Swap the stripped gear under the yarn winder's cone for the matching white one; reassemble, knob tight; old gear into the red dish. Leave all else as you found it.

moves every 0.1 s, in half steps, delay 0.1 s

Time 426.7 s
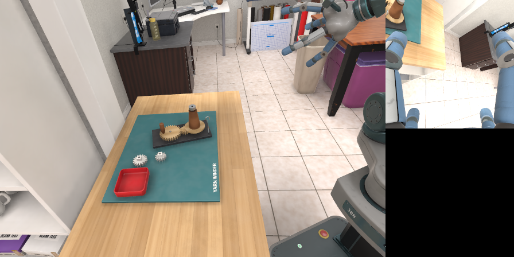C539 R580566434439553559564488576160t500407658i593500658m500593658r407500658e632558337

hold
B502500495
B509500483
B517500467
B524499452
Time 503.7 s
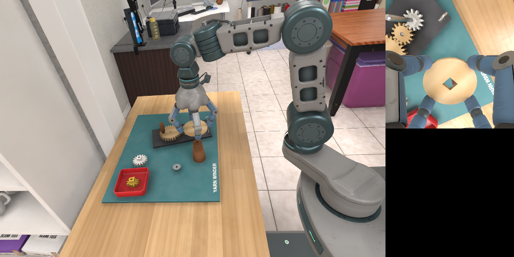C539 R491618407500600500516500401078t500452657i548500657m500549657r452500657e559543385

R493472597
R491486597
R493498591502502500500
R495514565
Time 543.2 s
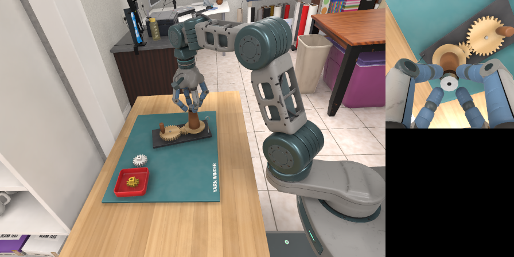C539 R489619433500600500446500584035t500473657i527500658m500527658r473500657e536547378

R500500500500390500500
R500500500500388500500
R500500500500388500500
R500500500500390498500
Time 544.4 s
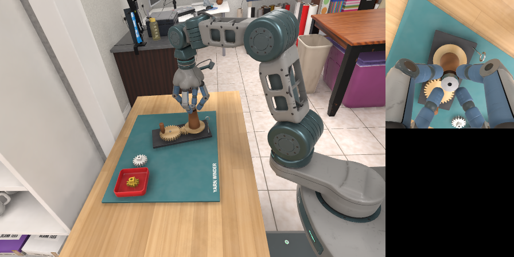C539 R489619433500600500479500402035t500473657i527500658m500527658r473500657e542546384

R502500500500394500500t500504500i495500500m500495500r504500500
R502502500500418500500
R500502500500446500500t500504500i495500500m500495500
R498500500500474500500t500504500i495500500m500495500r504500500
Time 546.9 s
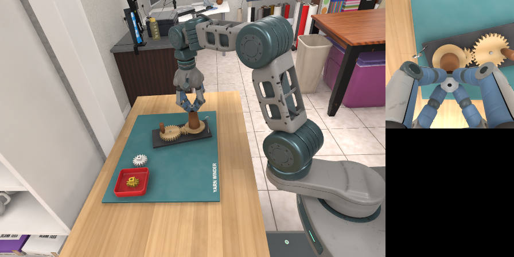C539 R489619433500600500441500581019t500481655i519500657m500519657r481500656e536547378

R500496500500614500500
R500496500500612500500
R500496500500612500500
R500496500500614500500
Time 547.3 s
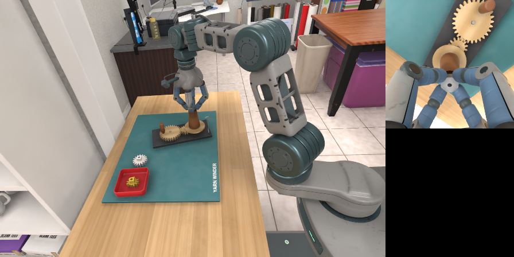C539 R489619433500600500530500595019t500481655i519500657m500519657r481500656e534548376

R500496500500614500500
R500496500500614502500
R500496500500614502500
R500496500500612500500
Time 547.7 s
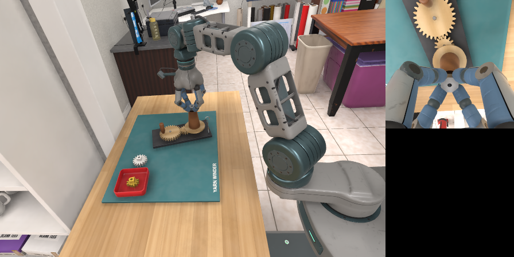C539 R489619433500600500591500541019t500481655i519500657m500519657r481500656e533549376

R500496500500606500500t500520489i467500478m500467478r531500479
R500496500500568500500t500507497i488500494m500488494r511500494
R500496500500526500500t500499500i501500500m500501500r499500500
Rt500497500i503500500m500503500r497500500
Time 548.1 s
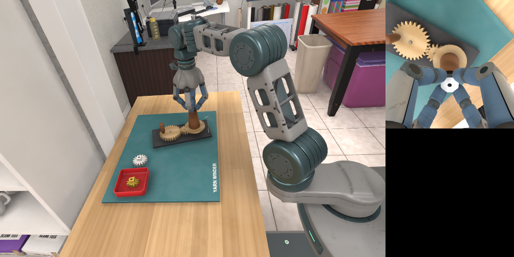C539 R489619433500600500598500481021t500480656i520500657m500520657r480500656e532550375

R500496500502492500500t500496500i504500500m500504500r496500500
R500498500500452500500
R500500498500410500500t500499500
R500502500500392500500t500499500i503500500m500503500r498500500
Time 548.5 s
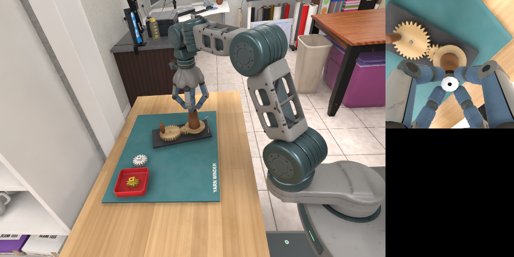C539 R489619433500600500600500504029t500476656i523500657m500524657r476500656e533550375

R500500500500388500500t500498501i503500500m500503500r498500501
R500500500500388500500t500497501r498500501
R500500500498388500500i502500500m500502500r498500501
R502500500498388500500
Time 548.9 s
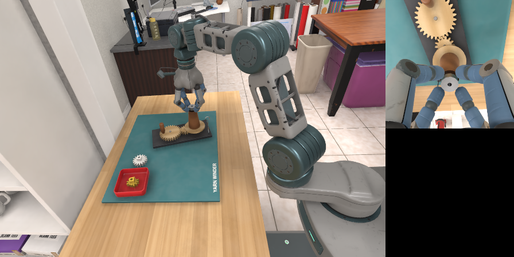C539 R489619433500600500572500569033t500475657i526500657m500526657r474500657e534549376

R502500500500388500500
R500500500500388500500r499500500e502498500
R500500500500388500500
R498500500500386500500
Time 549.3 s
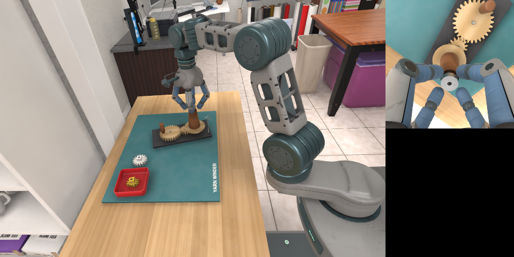C539 R489619433500600500488500599035t500473657i527500657m500527657r473500657e535548377

R500500500500388500500t500499500
R500500500500388500500
R500500500500388500500
R500500500500388500500
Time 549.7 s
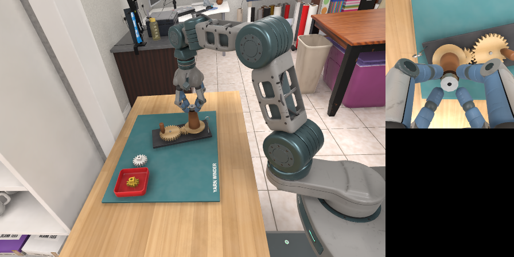C539 R489619433500600500425500566036t500473657i527500657m500527657r473500657e537547379

R500500500500388500500
R500500498500388500500
R500500500500388500500
R500498500500388500500
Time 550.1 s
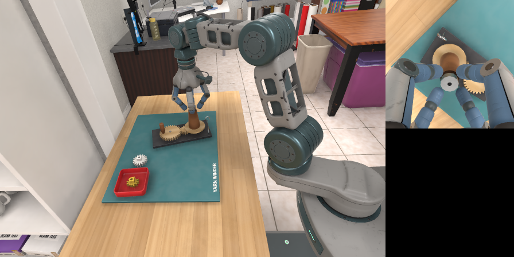C539 R489619433500600500401500489036t500472657i527500657m500527657r473500657e539546381

R500498500500388500500
R500500500500388500500
R500500500500392500500t500505500i496500500m500495500r505500500
R500502500500416500500t500509500
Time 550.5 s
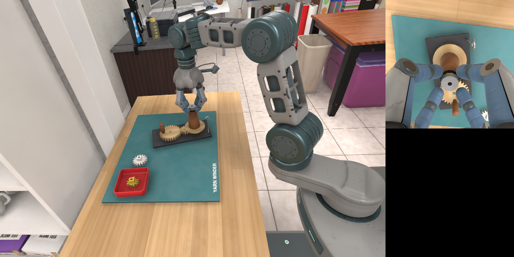C539 R489619433500600500449500414036t500472657i527500657m500527657r473500657e541546384

R500502500500446500500t500504500
R500500500500474500500t500504500i496500500m500495500r505500500
Rt500499500i496500500m500495500r505500500
Ri496500500
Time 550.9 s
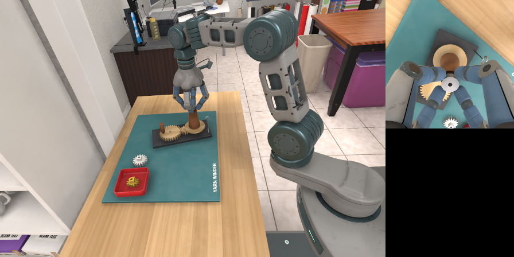C539 R489619433500600500482500402025t500479657i523500657m500522658r478500657e542546384

Rt500505498i493500497m500492497r507500497
R500502500500504500500t500517492i476500487m500475486r524500486
R500504500500516500500t500526484i463500473m500462472r538500472
R500506500502534500500t500527483i461500471m500460469r540500470
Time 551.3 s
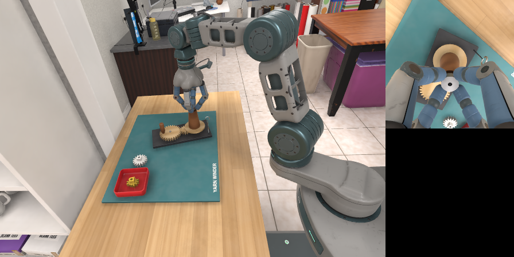C539 R489619433500600500481500402021t500480657i521500657m500520658r480500657e542546384

R500504500502564500500t500525484i462500472m500461470r538500471
R500504500500590500500t500526484i461500471m500460469r539500470
R500504500498604500500t500526483i461500470r540500469
R500504500500606500500
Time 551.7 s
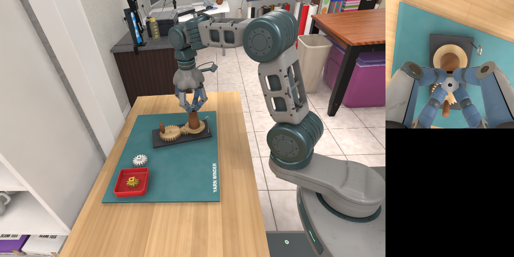C539 R489620433500600500434500425019t500481656i519500656m500519657r482500656e540546383

R500504500500606500500
R500504500500608500500
R500504500498608500500
R500504500498606500500
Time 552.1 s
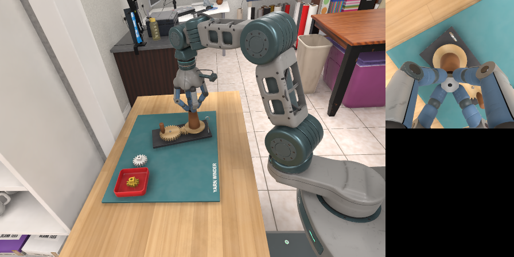C539 R489620433499600500400499493019t500481656i519500656m500519657r482500656e539546381

R500504500500606498500
R498504500500606498500
R498504500500606500500
R498504500500606500500
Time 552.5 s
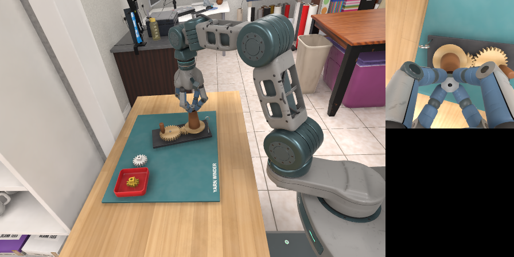C539 R489620433500600500424500565019t500481656i519500656m500519657r482500656e537547379

R498502500500606500500
R498502500500606500500
R500504500500606500500
R500502500500606500500
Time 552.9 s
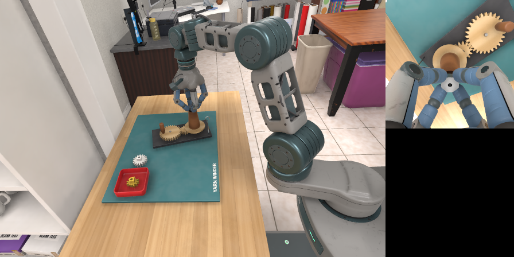C539 R489620433500600500491500600019t500481656i519500656m500519657r482500656e535548377

R498502500500608500500
R500502502500604500500
R500502502500586502500
R500502502500564502500
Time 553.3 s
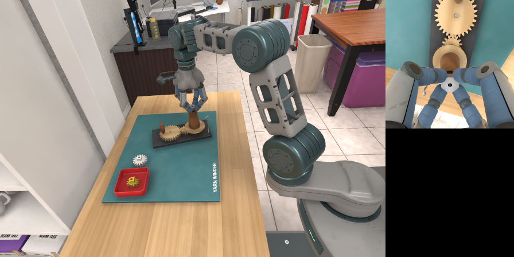C539 R489620433501600500555500583019t500481656i519500656m500519657r481500656e534549376

R500502500500536500500
hold
R500502502500506500500
hold
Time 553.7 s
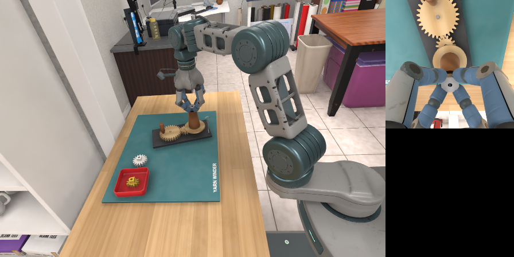C539 R489620433500600500576500565019t500481656i520500656m500519657r481500657e534549376

hold
Rt500521488i469501479m500467478r532501478
Rt500507496i488500494m500488494r512500494
Rt500499500i501500500m500501500r499500500
Rt500497500i503500500m500503500r497500500
Rt500495500i505500500m500505500r495500500
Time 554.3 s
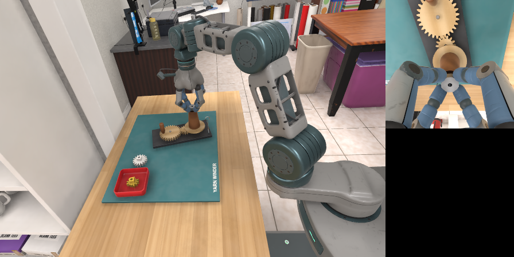C539 R489620433500600500577500564023t500479656i521500657m500521657r479500657e534549376

Rt500482501i518500500m500519500r481500500
R500502500t500478501i518500501m500519500r478500500
Rt500486501i513500501m500514500r485500500
Rt500496500m500505500r495500500
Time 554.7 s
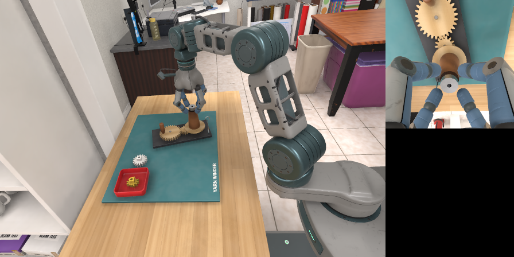C539 R489620433500600500578500563058t500461657i537500657m500537657r462500657e534549376

hold
R500496500
R500476500
R502452499501500502500t500494500i507500500m500507500r493500500
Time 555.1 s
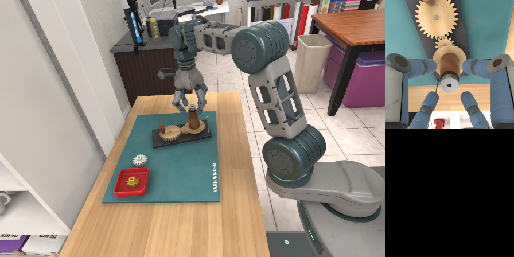C539 R489618433500600500578500563061t500460657i539500657m500540657r460500657e534549376

R511438490508500510500t500482500i519500500m500519500r481500500
R523436481516500518500t500481500i520500500m500519500r481500500
R537436468521500524500
R547438460521500526500t500495500
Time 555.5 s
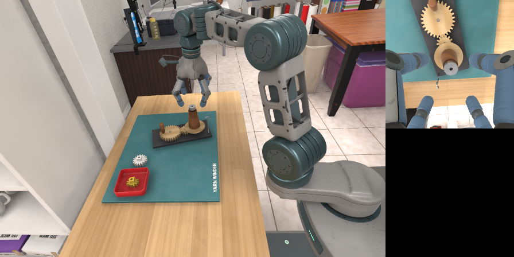C539 R493605429488599511578503563096t500442657i557500658m500557658r443500657e544543364

R552444455521500526500
R556450454521500526500i501500500
R556458454521500526500e541508389
R554466455521500526500
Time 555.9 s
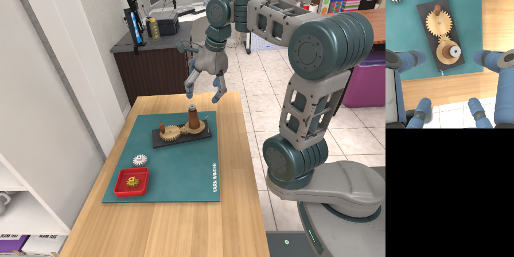C539 R503595421472593524577507564099t500441657i559500658m500559657r441500657e555541347

R550476456521500524500
R544490463519500523500
R531508475516500520500
R518518486513500515500
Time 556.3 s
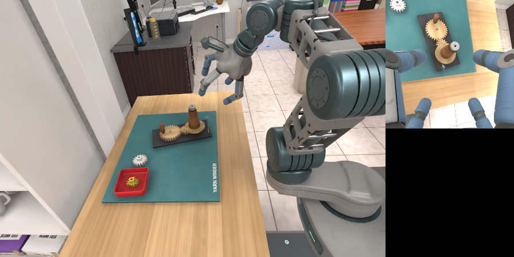C539 R512590413456581538575511565099t500441657i559500658m500559657r441500657e554548325

R508514494506498508500
R504506499501498502500
hold
hold
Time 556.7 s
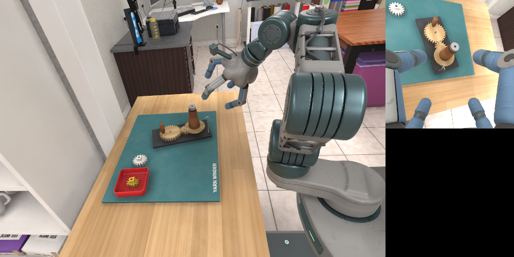C539 R514593412451576542575511566099t500441657i559500658m500559657r441500657e543553322

hold
hold
hold
hold
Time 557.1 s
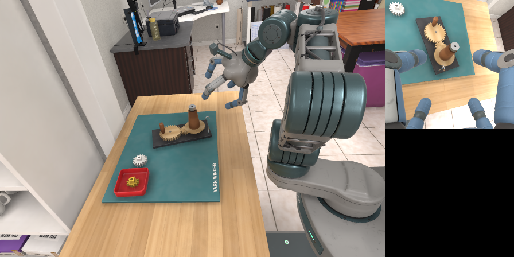C539 R514593412451577542574512566099t500441657i559500658m500559657r441500657e543553323

hold
hold
hold
hold
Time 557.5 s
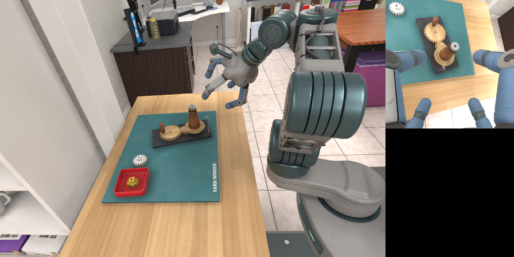C539 R514593412451577542574512566099t500441657i559500658m500559657r441500657e543553323

done
